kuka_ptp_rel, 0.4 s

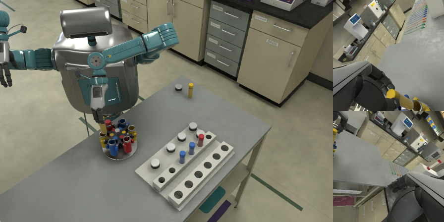R joints 144 77 -59 131 116 -115 60, 299 -314 322, 0 0 -100, 100 -1 0, 96, tips 15 -12 123, 21 106 124, 4 106 125. L joints 148 20 -108 111 92 -73 89, 487 35 221, 0 1 -100, -100 1 0, 17, tips 16 -30 124, 21 -62 126, 4 -62 125. Torso joints 208. Base. Camera 1280 200 1016, -71 9 -70, 12 99 1

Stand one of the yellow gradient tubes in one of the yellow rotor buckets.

R: PTP_REL {A1 -0.01, A2 0.13, A3 0.01, A4 0.02, A5 0.01, A6 0.01, A7 -0.09}
L: PTP_REL {A1 0.14, A2 -1.23, A3 0.42, A4 0.69, A5 0.07, A6 -0.20, A7 1.90}
L: GRIP(2.9)
L: SET_thumb({thumb_x -0.1, thumb_y 2.3, thumb_z 0.1})
L: SET_index({index_x 0.6, index_y -2.0, index_z -0.1})
L: SET_middle({middle_x -0.4, middle_y -1.6, middle_z 0.3})
